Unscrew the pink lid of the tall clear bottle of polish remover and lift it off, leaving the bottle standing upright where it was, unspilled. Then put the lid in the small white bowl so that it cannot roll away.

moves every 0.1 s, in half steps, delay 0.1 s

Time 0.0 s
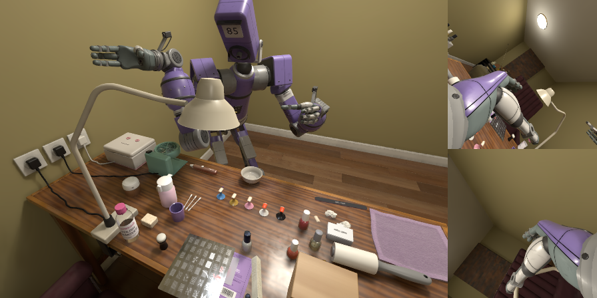C532 R436517396510484402401491492096t515488623i521606624m504606625r487607622e475597421 L565569419405488471470518594096t515512623i521394624m504394625r487393622e609631511

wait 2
Ri501500500r500489501
Ri502500500m501500500r500458494
Rm502500500r502436467
Rm502500500r503448447
Ri501500500r502476456
Rr501496478
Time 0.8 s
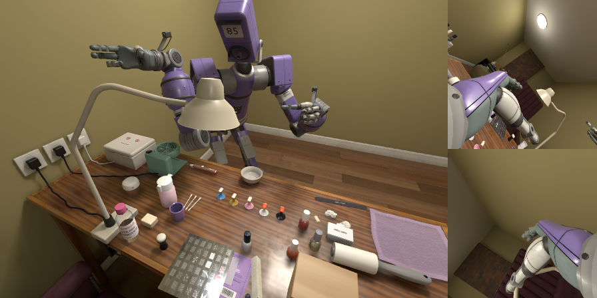C532 R436517396510484402401491492096t515488623i523606624m506606625r490540581e475597421 L565569419405488471470518594096t515512623i521394624m504394625r487393622e609631511

Rr500499493
Rr500500495
Lm500502500
Li498500500m500519499r500511501
Li496500500m500544485r500542494
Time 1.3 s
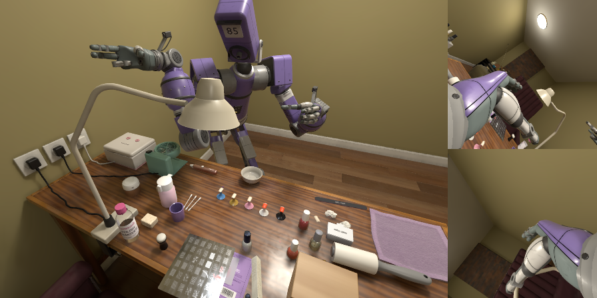C532 R436517396510484402401491492096t515488623i524605624m506606625r490540567e475597421 L565569419405488471470518594096t515512623i521394624m504395625r487393622e609631511

Li495500500m502556462r502564467
Lm502542456r503552448
Li498500500m502519468r503525455
Lr501504475
Lm500501493
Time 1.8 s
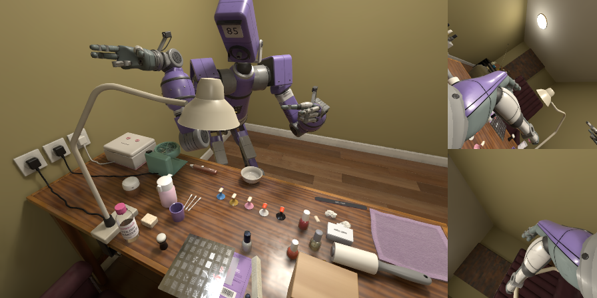C532 R436517396510484402401491492096t515488623i524605624m506606625r490540566e475597421 L565569419405488471470518594071t515512623i516396624m506456580r490460572e609631511

Lm500500495r500499496
R500494500e514488499 L500494500e507490501
R499480503e535466497 L500478500e515472505
R500462504e551444497 L501460502e520452507
R499450503e551430499 L499450503e522440506
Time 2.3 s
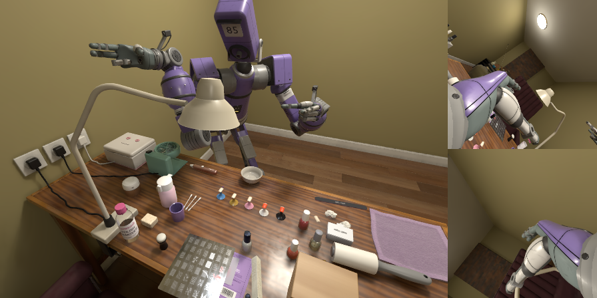C532 R436515397510484402401491492096t515488623i524605624m506606625r490540566e481590420 L565566419405488471469518594072t515512623i516395624m506456574r490459566e611626511

R500446500e548428500 L498448501e521440504
R501454497e545436504 L499456498500500500500e517444504
R501466497e542450509 L501468497e510452509
R501486497e537470507 Le508470510
Re523486504
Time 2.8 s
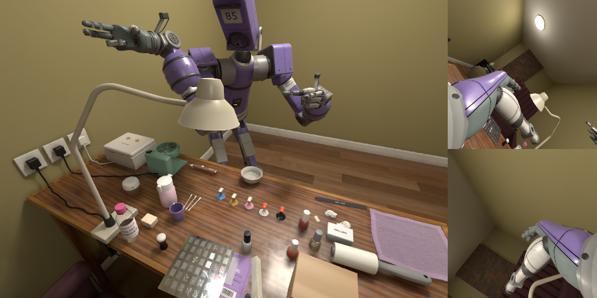C532 R436504397510484402401491492096t515488623i524605624m506606625r490540566e490577421 L565555419405488471470518594072t515512623i516395624m506456574r490459566e615614513

hold
hold
hold
R492520490515502494500t500502501i500495501m500498500e471510497 L497498488501512493500t500498501i500502501
R485546478532504489500t500507501i500489501m500492500e438522497 L497496475505524485500t500493501i500507501
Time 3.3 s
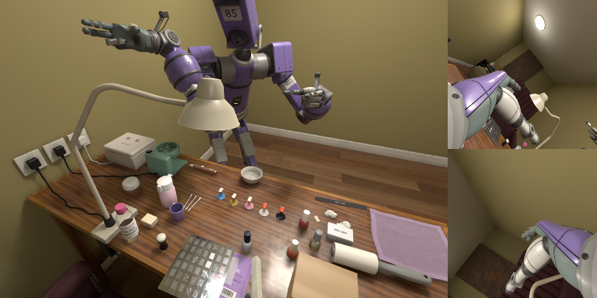C532 R436504396510485402401491492096t515488623i524605624m506606625r490540566e491576421 L565555419405488472470518594072t515512623i516395624m506456574r490459566e616612512

R478578466547508483500t500511501i500487501m500488500e434528503 L497498460507534480500t500488501i500511501
R480596461554510479500t500507501i500495500m500488500e464524506 L495502455508538477500t500486501i499512501
R489606461551514476500t500505500i500497500m500495500e494530511 L499508455508538477500i499513500
R495610461545516478500t500503500i500501500m501500500 L502512456506536478500i500513500
R502614461538520481500t500512501i500494500m500496500r500500499 L504518457508530482500t500497498i500511500
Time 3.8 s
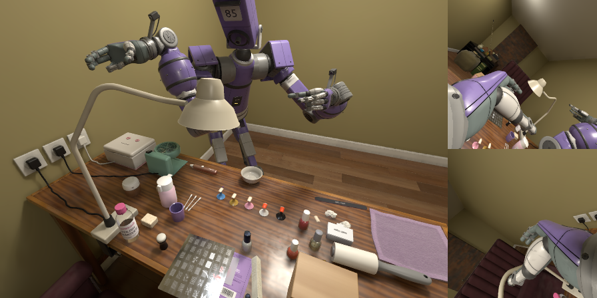C532 R431528388502524403401511501080t515498624i524593626m506593625r490540566e483584423 L564557410400507503504514599047t515496626i515412625m506456574r490459566e619600492

R505616459530522484500t500502500i500499500m500498500r500501500 L507522458507526484500t500492499i500512500
R512618461523526487500t500508500i500497500m500496500r500500499 L512528461507520486500t500489500i500510500
R515618462520528490500t500497499i500501500m500501500r500500501e533568551 L513532462506516489500t500489500i500505500
R517616461515528494500i500501500m500501500e527566556 L514534464507510491500t500489500i500503500
R519616460511530500500m500501500e502570559 L515536466505508491500t500490499i501512498m500500499r500500499
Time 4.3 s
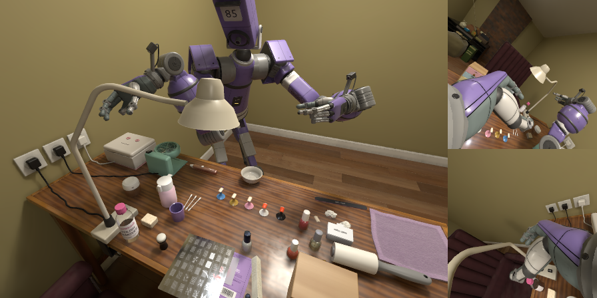C532 R433559378486547413406520526071t515505624i524590626m506591625r490540566e492601435 L566564401404518524525507597028t515485624i515426625m506457574r490459566e615591479

R520616460507532506500e474570560 L518536469504504494500t500501500i500502500m500500501r500501500
R520616460506532509500r500500499e456558552 L517538472505502496500t500499500m500500501
R522620457503534512500e461542543 L519540471505498496500m500500501
R522618457502532516500e464526527 L519540471505496496500
R519606460501530519500e478510511 L518538476504494499500
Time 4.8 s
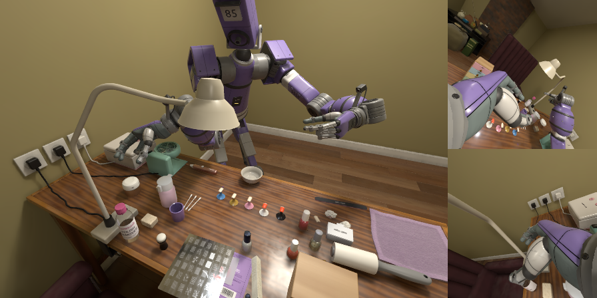C532 R437589367458549423416512553074t515502624i524591626m506592625r490540566e484614447 L571574393406521527527502596022t515480624i515428625m506457575r490460566e613587473

R514594464499526518500e494498496 L516532481502492499500
R512570470500520515500 L514524486502492499500
R507548480500512511500 L509516490
R503524490500506506500 L504508494
R501510497
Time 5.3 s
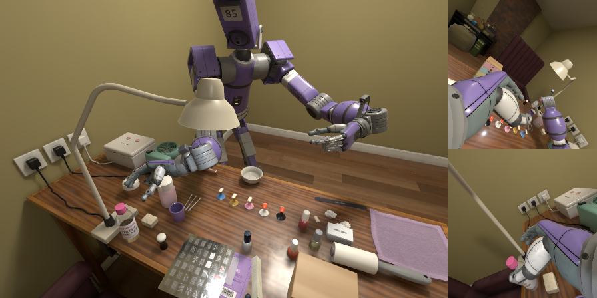C532 R439607361439542433426501567074t515502624i524591626m506592625r490540566e483613446 L574580389405521523523500597022t515479624i515428625m506457575r490460566e612587473

hold
hold
R492518490t500506500i500496500m500495500 L500500500500498500500
R481536480
R470552469t500505500i500496500m500495500
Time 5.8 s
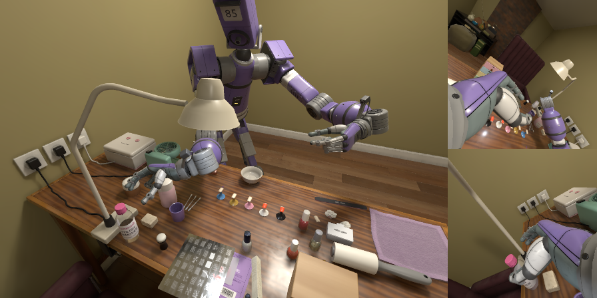C532 R438611359438541433427500568070t515505624i524589626m506589625r490540566e483612445 L574581389405521522522500598022t515479624i515428625m506457575r490460566e612587473

R466560464t500504500i500499500m500498500
R464568463t500511500i500496500m500495499r500500498
R466564464t499500500i500499500m500499500r500500501
R473548470t500497500i500499500r500500501
R481526480
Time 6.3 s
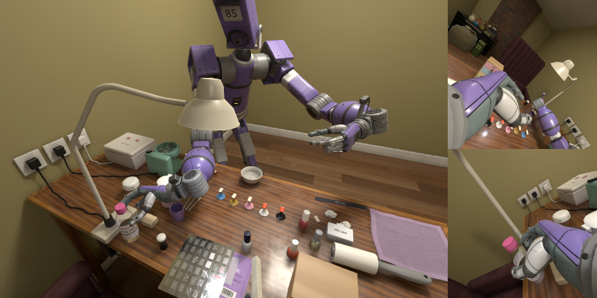C532 R430625351438541433427500568056t515514624i524585626m506584625r490540565e479607439 L574581389405521522522500598022t515479624i515428625m506457575r490460566e612587473

R491510488m500501500
R497502497t500499500
R500500500
hold
Rt500504500i500498500m500497500 L503500503
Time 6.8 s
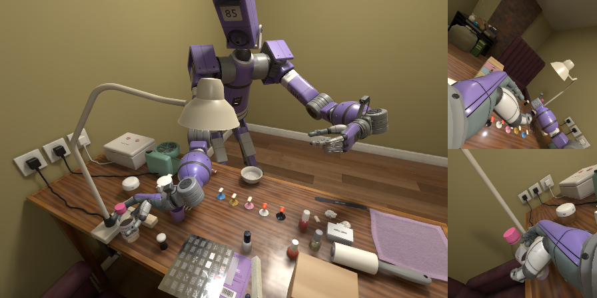C532 R428628348438541433426500568063t515508624i524586626m506586625r490540566e478604436 L574581389405521522522500598022t515479624i515428625m506457575r490460566e612587473

Rt500506500i500496500m500495500 L522504513500504500500
Ri500496500m500495500 L545508527500508500500
Rt500505500i500496500m500495500 L569512539500510500500
Rt500504500i500495500m500495500 L583514546500512500500
Rt500504500i500495500m500495500 L592516552500514500500
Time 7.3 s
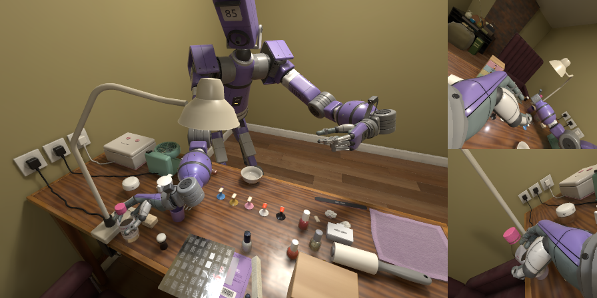C532 R428628348438541433426500568049t515515624i524580626m506579625r490540566e478604436 L587583396406521528528500596022t515479624i515428625m506457575r490460566e616585475

Rt500504500i500495500m500495500 L588516553500514500500
Rt500504500i500494500m500495500 L566512541500510500500
Ri500494500m500495500 L542508524500506500500
Rt500504500i500494500m500495500 L520504512
Ri500494500m500498500 L506502504
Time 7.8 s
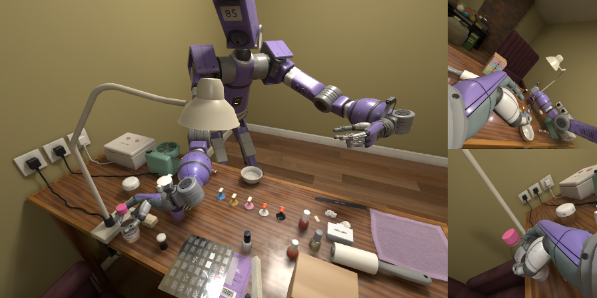C532 R428628348438541433426500568037t515520624i524571626m506572626r490540566e478604436 L602586405408521534535500594022t515479624i515428625m506457575r490460566e620579475

Rt499500500i500494500m500500499
Rt500499500i500494500m500501500
Rt500501500i500499500m500498500
Rt502520495i499492497m500490497r500500498 L500500500
R500496500t503532490i498487495m499485494r500500497
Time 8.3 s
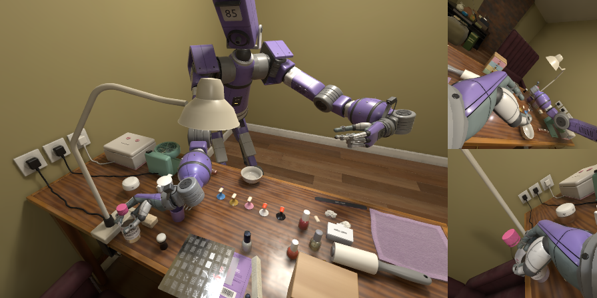C532 R428628348438541433426500568035t515519624i524566626m506572626r490540566e478604436 L602586405408521535535500594022t515479624i515428625m506457575r490460566e620579475

R504472500t502524494i499490497m499489496
R513444499t502526492i498488496m499487495r500500497
R535420501499496498500t502530490i498486496m500485495r500500497
R557414503500492500500t503534487i498483495m500483494
R582422506500486500500t503538484i498481493m500481492r500501497
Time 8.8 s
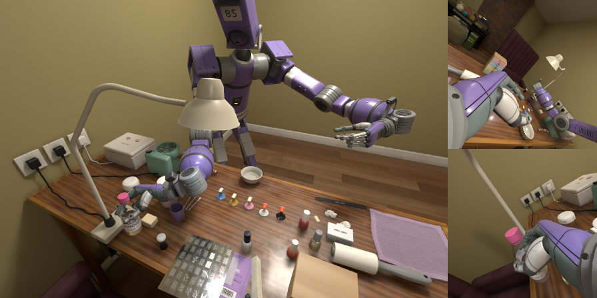C532 R435614348441542431424500565026t516525623i523564625m506569624r490540561e481605438 L602586405408521535535500594022t515479624i515428625m506457575r490460566e620579475

R594438510500482500500t504542481i497479492m499479491
R603454515498476501500t505543479i497479491m498478490r500501497
R604466519499474503500e519526531
R610476523501472502500m499478490r500501498e511528534
R610482527500470500500
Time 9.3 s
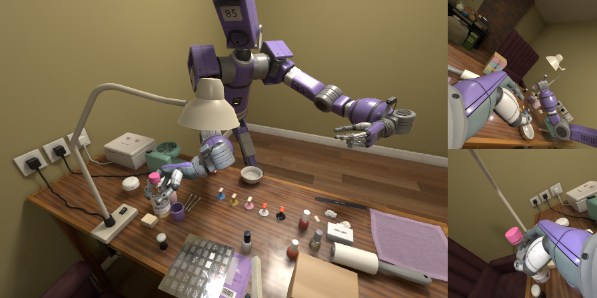C532 R461602352456542421413500549023t516527623i524562624m505568624r490542557e489611445 L602586405408521535535500594022t515479624i515428625m506457575r490460566e620579475

R610488532500466500500e514530542
R607492535500464500500e500528539
R605496536500464500500e501526540
R606498539500462500500e506524543
R605498542500460500500e490522534
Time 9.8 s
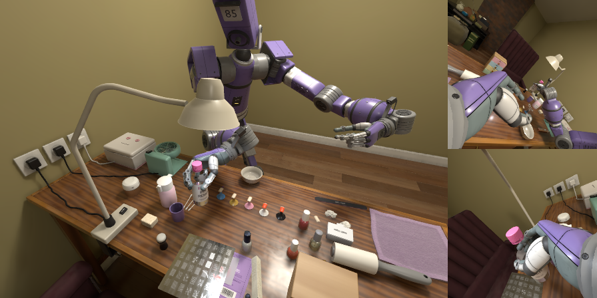C532 R490600360483542411402500519023t516527623i524562624m506568624r490543557e492618455 L602586405408521535535500594022t515479624i515428625m506457575r490460566e620579475

R604502545500458500500e485520532
R602504545500456500500e487520533
R600502546500456500500e478514522
R599504549500454500500e473512513
R597504548500452500500e465506503
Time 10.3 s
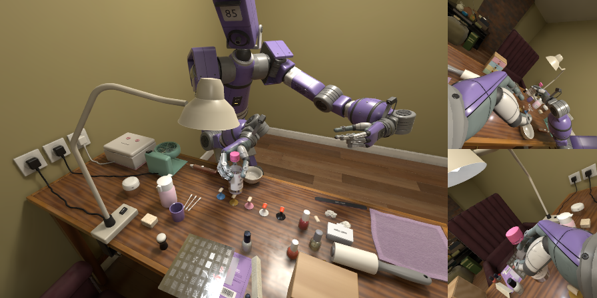C532 R518601372518541411402500480023t516527623i524562624m506568624r490543557e487622461 L602586405408521535535500594022t515479624i515428625m506457575r490460566e620579475

R597504548500452500500e468504500
R597504548500450500500e463496489
R597504549500448500500e463492483
R595504550500446500500e468494485
R595504548500444500500e479496491
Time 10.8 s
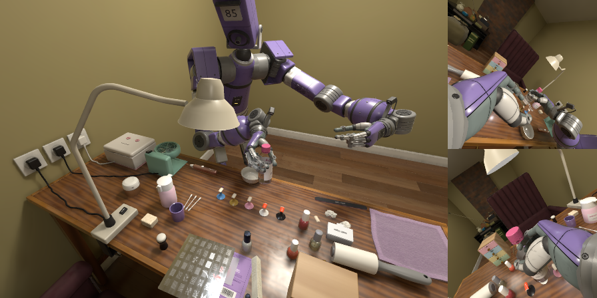C532 R545602386555541427420500440023t516527623i524562624m506568624r490543557e479622459 L602586405408521535535500594022t515479624i515428625m506457575r490460566e620579475

R596504546500442500500e484496491
R595502544500442500500e486492486
R590502542500442500500e487490479
R588500538500440500500e489484472
R587500534500442500500e492478464
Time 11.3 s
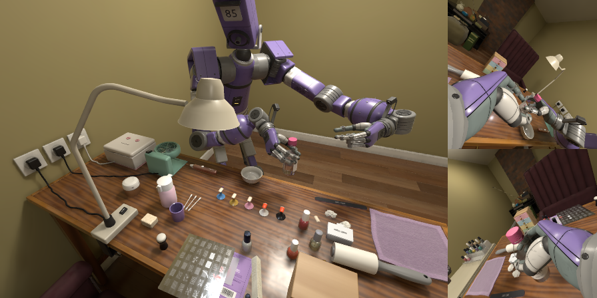C532 R570603399583542463460499408023t516527623i524562624m506568624r490543557e476620456 L602586405408521535535500594022t515479624i515428625m506457575r490460566e620579475

R585498531500442500500e495470455
R581500526500444500500e499466449
R572498519502448499500e503462447
R564498515502454499500t503542480i497481493m499478490r500500499e508460449
R549496509500464500500e507464458
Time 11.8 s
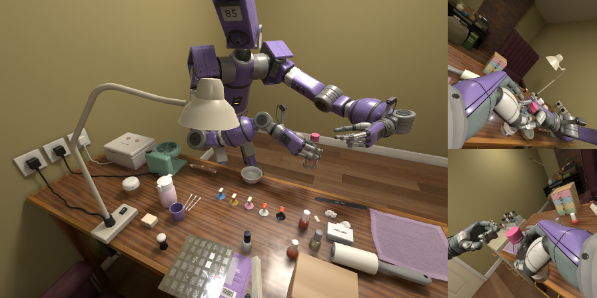C532 R591603408591542506506500400023t516527623i524562624m507568624r490543557e477612444 L602586405408521535535500594022t515479624i515428625m506457575r490460566e620579475

R533498502500476500500e507472469
R516498498500488500500e503484481
hold
hold
hold
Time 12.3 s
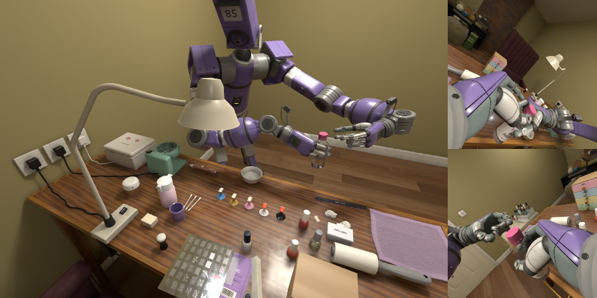C532 R595603409590542516517500401023t515527623i525562624m508568624r490543556e478608440 L602586405408521535535500594022t515479624i515428625m506457575r490460566e620579475

hold
hold
R498500501500500504500 L484506502
R496500501500500506500 L465510505
R496498501500500506500t505542479 L449516514
